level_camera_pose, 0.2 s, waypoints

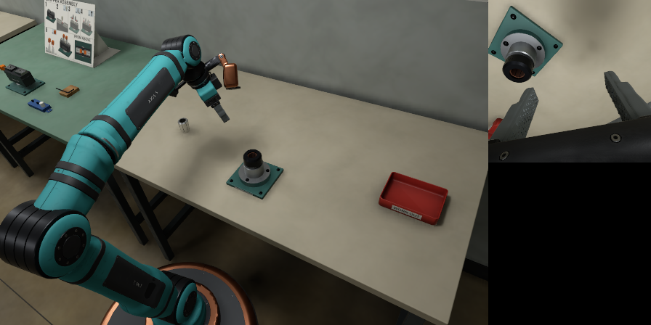R -147 657 888, 30 95 11, -36 0 93, 80. Camera 881, -8 71 70, 99 11 0
R463664472530595511464500593080

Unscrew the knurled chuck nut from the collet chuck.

R467667465540591510477500597080
